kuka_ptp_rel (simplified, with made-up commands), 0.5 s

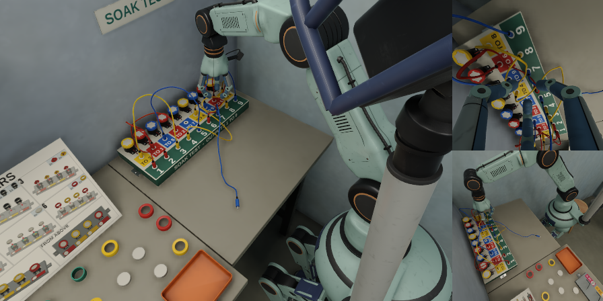R joints 11 28 73 2 68 -137, 555 -105 142, 1 0 -100, -59 81 -1, 35, tips 0 -26 146, 21 12 146, -23 13 146. Torso joints 169. Base. Camera -3 489 781, 43 -49 -76, -77 -64 -3

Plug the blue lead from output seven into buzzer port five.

PTP_REL {A1 0.05, A2 -0.50, A3 -1.21, A4 -0.02, A5 1.71, A6 0.02}
GRIP(35.7)
